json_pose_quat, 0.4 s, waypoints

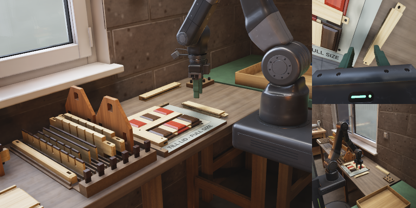R 413 -13 897, 0 1 -100, 45 -89 -1, 47. Base. Camera -434 1043 1359, 67 -66 -35, -71 -70 -6
{"arm": {"position": [0.413, -0.013, 0.897], "rotation": [0.004, -0.972, -0.233, -0.001], "gripper": 0.047}, "base": [0.000, 0.000, 0.000]}

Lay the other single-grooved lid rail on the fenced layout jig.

{"arm": {"position": [0.428, -0.060, 0.908], "rotation": [0.002, -1.000, 0.018, 0.001]}}
